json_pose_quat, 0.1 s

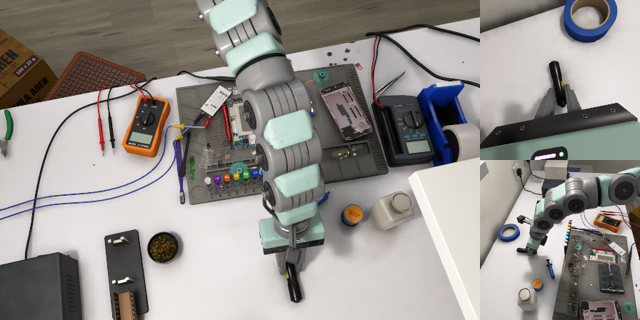R 777 39 14, 37 -3 -93, -7 -100 0, 22. Base. Camera 869 -82 864, -37 8 -93, 23 97 0
{"arm": {"position": [0.777, 0.039, 0.014], "rotation": [0.008, 0.982, -0.033, 0.187], "gripper": 0.022}, "base": [0.000, 0.000, 0.000]}

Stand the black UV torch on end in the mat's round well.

{"arm": {"position": [0.777, 0.039, 0.021], "gripper": 0.000}}
